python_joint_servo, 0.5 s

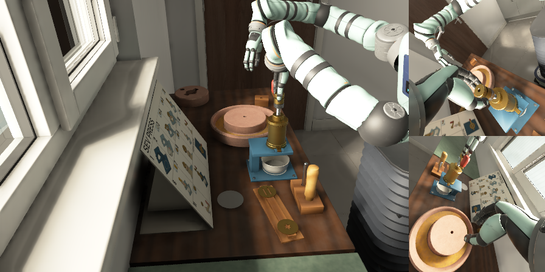R joints 83 84 -55 93 138 -79 -5, 553 -291 251, 0 0 -100, 57 82 0, 35, tips 13 16 105, 17 63 106, 3 63 105. L joints 94 36 -45 77 139 -106 -4, 527 1 267, 0 1 -100, 19 98 1, 31, tips 12 -18 104, 18 -61 106, 3 -62 106. Torso joints 182. Base. Camera 745 856 661, 0 -86 -52, -100 3 -5
right.servo_j([1.453, 1.473, -0.958, 1.618, 2.408, -1.386, -0.081])
right.gripper.move(0.035)
right.move_thumb(0.013, 0.016, 0.105)
right.move_index(0.017, 0.063, 0.106)
right.move_middle(0.003, 0.063, 0.105)
left.servo_j([1.641, 0.634, -0.781, 1.351, 2.418, -1.846, -0.078])
left.gripper.move(0.031)
left.move_thumb(0.012, -0.018, 0.104)
left.move_index(0.018, -0.061, 0.106)
left.move_middle(0.003, -0.062, 0.106)
torso.move(0.182)
base.move(0.000, 0.000, 0.000)

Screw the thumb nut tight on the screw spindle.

right.servo_j([1.452, 1.472, -0.958, 1.616, 2.408, -1.386, -0.083])
right.move_thumb(0.013, 0.015, 0.104)
right.move_index(0.017, 0.064, 0.105)
right.move_middle(0.004, 0.063, 0.105)
left.servo_j([1.760, 0.823, -1.030, 1.790, 1.800, -1.565, 1.172])
left.gripper.move(0.032)
left.move_thumb(0.012, -0.017, 0.104)
